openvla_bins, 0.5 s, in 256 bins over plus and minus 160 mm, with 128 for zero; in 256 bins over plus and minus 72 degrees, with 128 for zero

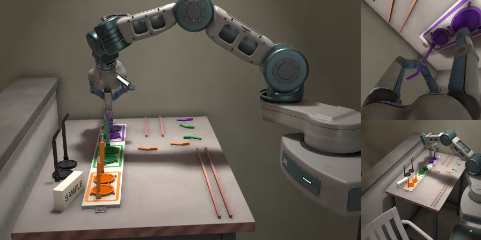R -222 -74 1475, -6 54 84, -99 4 -10, 2, tips 0 -11 156, 108 0 151, 0 10 157, -103 0 154. Base. Camera 494, 0 -95 -31

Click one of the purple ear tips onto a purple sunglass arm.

128 138 131 128 128 128 0 128 128 128 124 128 130 128 128 128 130 128 129 128 128 128
